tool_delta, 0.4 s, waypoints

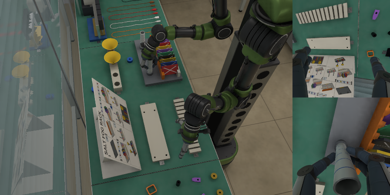R 17 1203 1040, 5 100 5, 83 -6 56, 19, tips 0 -18 144, 12 19 146, -12 19 146. L 144 1036 493, -16 96 23, -1 23 -97, 126, tips 0 75 145, 12 -74 147, -12 -74 147. Base. Camera 1299, 0 83 56, 100 0 0

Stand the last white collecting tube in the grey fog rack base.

R500500501500500500507t500496500i500504500m500504500 L500500500 B500500500
